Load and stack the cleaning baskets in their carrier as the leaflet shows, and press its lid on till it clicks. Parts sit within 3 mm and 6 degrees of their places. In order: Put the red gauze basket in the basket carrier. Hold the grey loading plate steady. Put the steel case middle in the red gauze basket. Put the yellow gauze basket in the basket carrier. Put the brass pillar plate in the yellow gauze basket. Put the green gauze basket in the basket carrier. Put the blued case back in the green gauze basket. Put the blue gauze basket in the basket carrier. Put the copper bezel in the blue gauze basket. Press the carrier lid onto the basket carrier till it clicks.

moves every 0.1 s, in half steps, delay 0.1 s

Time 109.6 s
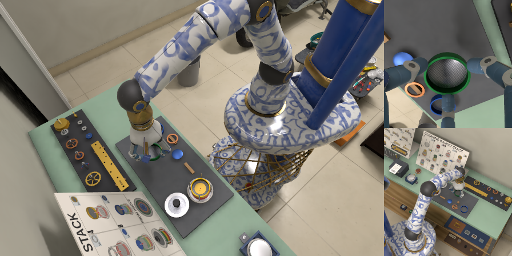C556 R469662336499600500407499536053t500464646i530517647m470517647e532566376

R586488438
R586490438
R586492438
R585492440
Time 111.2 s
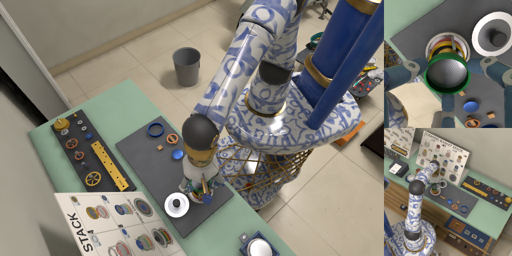C556 R503662313500600500407500536053t500464646i530517647m470517647e545563372

R500532500
R500532500
R500520500
hold
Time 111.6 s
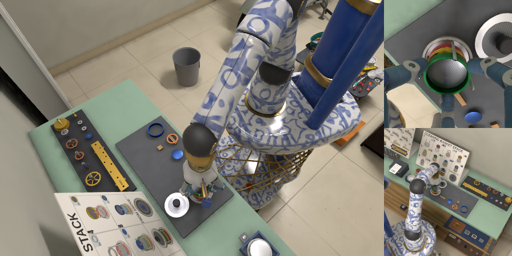C556 R502669313500600500407500536053t500464646i529518646m470517647e544565370

R502500501
hold
R500500500t500504499i495497498m506497498
Rt500501500i498499500m502499500
Rt500499500i501500500m499500500
Rt500499500i501501500m499501500
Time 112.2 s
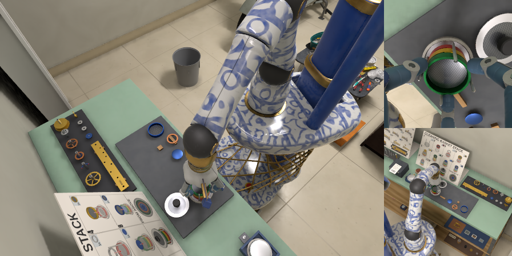C556 R502669313500600500407500536056t500463647i530518647m469518647e544565370

Rt500498500i502501500m498501500
Rt500498500i502501500m498501500
Rt500497500i503502500m497502500
Rt500498500i503502500
Ri503501500
hold
R500496500
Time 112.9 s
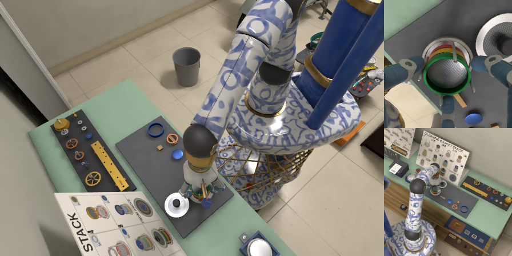C556 R502669313500600500407500536064t500460647i535520647m465520647e544565370

R500480500
R500462500
R500452500
R500454500
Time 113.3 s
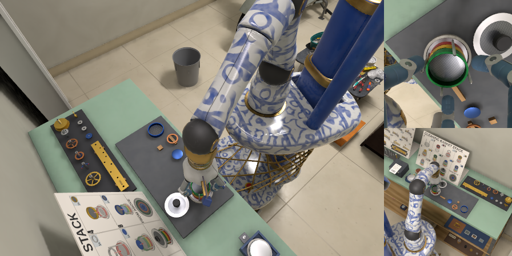C556 R502664313500600500407500536064t500460647i535520647m465520647e545564371

R500472500
R500488500
hold
hold
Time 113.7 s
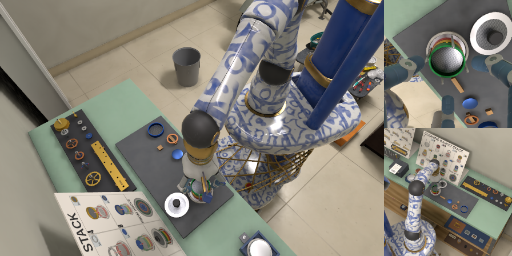C556 R502659313500600500407500536064t500460647i535520647m465520647e546563373

Rt500499500
Rt500493502i505503502m494503502
Rt500481503i517510503m483510503
Rt500469502i528516502m472516502
Rt500467498i529517498m471517498
Ri520512496m480512496
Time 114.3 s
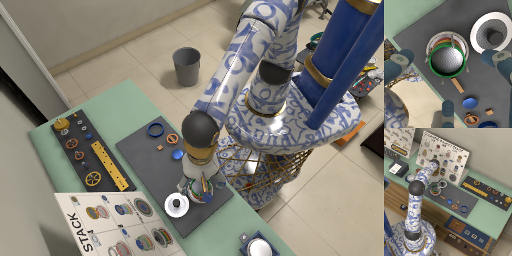C556 R503659313500600500407500536102t500440650i551529650m449529650e546563373

Rt500489497i510506497m490506497
hold
hold
hold
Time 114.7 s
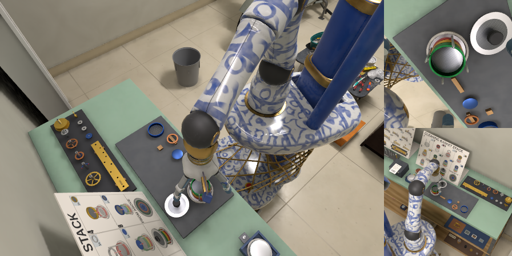C556 R503659313500600500407500536142t500418647i571541647m429541647e546563373

R493498510500496500500t500507500i497498500m503498500
R488498521500494500500t500513500i492495500m508495500
R483502527500492500500t500512500i490494500m510494500
R482506526500490500500t500509500i490494500m509495500
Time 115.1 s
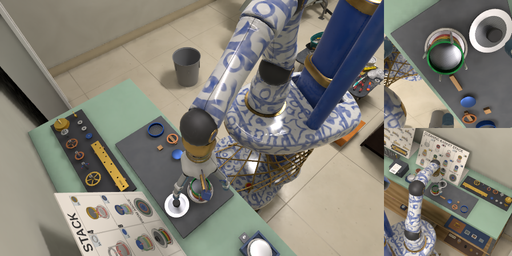C556 R501659315500600500406500534137t500425647i567539647m433539647e546562374

R482510526500486500500t500506500i490494500m509495500
R483510527500484500500t500504500i490494500m509495500
R485510526500484500500t500504500i490494500m509495500
R485512526500482500500t500506500i490495500m509495500
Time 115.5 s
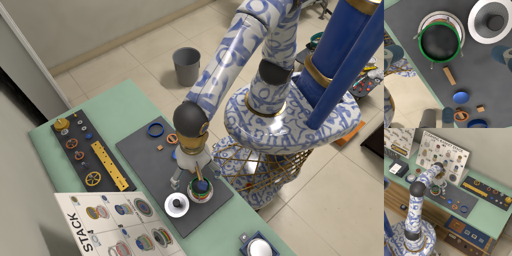C556 R497661321500600500403500523109t500435647i553530647m446531647e545562377

R483512525500480500500t500507500i490494500m510495500
R482512526500482500500t500508500i490494500m510494500
R485512526502482501500t500508500i490494496m510494499
R485512526502480501500t500508500i490494491m510494494
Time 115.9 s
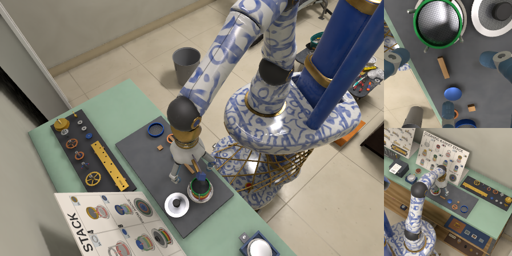C556 R494663326500600500401500511088t500443647i542524647m456526647e543562378

R483512525500480500500t500508500i489494487m510494489
R483512525500480500500t500509498i496498494m510494487
R485512526500482500500t500511493i497498494m503498494
R485512526500482500500t500512489i498499497m503498496
